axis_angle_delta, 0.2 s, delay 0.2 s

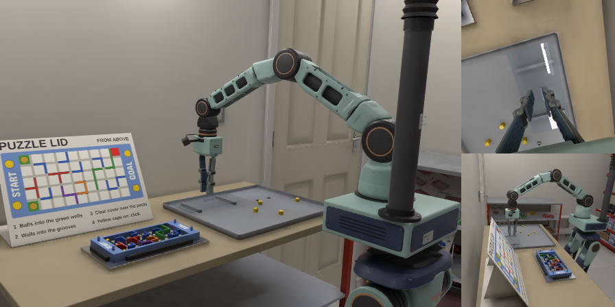R 657 77 76, 0 -1 -100, 100 -1 0, 23. Base. Camera -516 1041 459, 73 -67 -17, -67 -74 3

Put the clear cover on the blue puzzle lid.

position: 1.0 -1.7 -1.6; rotation: -0.99 -0.15 -0.01 0.5
base: 0.0 0.0 0.0
